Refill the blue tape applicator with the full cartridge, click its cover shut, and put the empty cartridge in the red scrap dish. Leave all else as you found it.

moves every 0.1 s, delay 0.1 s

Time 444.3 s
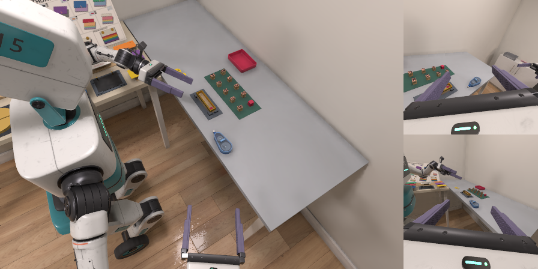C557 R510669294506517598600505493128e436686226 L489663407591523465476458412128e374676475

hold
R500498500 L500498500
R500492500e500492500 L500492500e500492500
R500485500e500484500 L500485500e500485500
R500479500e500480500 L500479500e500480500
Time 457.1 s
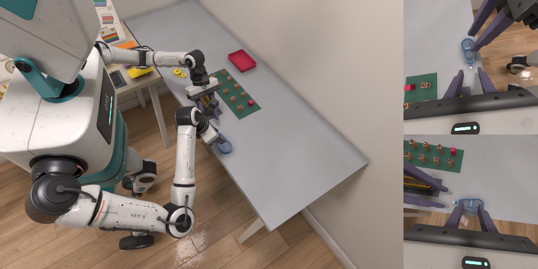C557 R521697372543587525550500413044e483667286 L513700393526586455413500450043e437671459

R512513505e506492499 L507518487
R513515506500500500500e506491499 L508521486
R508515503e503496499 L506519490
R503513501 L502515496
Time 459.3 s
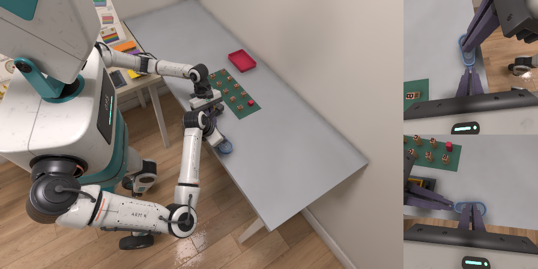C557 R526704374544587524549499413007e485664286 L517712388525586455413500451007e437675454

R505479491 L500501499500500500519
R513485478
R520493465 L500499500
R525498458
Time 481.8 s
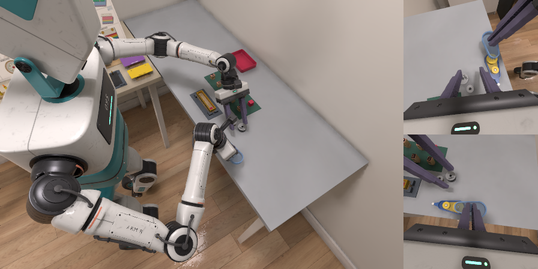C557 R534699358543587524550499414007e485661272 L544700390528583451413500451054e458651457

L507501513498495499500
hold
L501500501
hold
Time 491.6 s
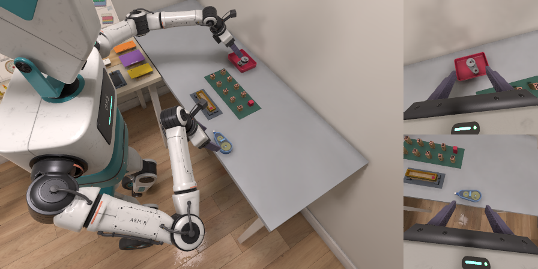C557 R511688364543587525551499414090e490655277 L549690497555581523539500408090e437640477

done
